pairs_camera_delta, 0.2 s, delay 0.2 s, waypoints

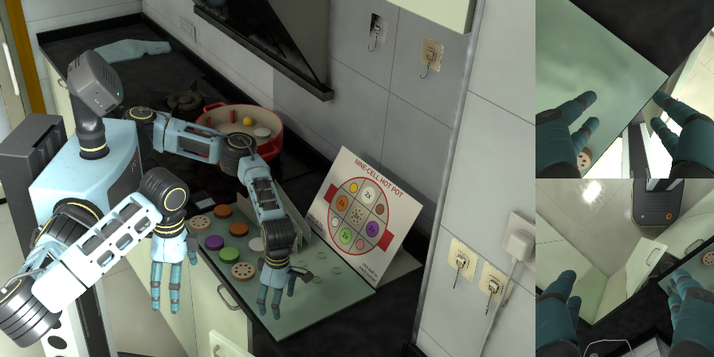R -182 201 1232, 0 81 58, 17 -57 80, 112, tips 19 -66 131, 19 66 131, -19 66 131, -19 -66 131. L 23 305 1562, 0 82 57, -41 52 -75, 66, tips 19 41 131, 19 -41 131, -19 -41 131, -19 42 131. Base. Camera 1213, 0 -82 -58

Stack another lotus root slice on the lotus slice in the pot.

R: position x=+0 y=+1 z=-2 rotation rx=-0.3 ry=-0.1 rz=+0.1 thumb thumb_x=+0 thumb_y=+0 thumb_z=+0 index index_x=+0 index_y=+0 index_z=+0 middle middle_x=+0 middle_y=+0 middle_z=+0 ring ring_x=+0 ring_y=+0 ring_z=+0 | L: position x=+0 y=+1 z=-2 rotation rx=+0.0 ry=+0.2 rz=+0.1 grip=+1 thumb thumb_x=+0 thumb_y=+0 thumb_z=+0 index index_x=+0 index_y=+0 index_z=+0 middle middle_x=+0 middle_y=+0 middle_z=+0 ring ring_x=+0 ring_y=+0 ring_z=+0 | base forward=-5 left=+6 turn_left=+0.0
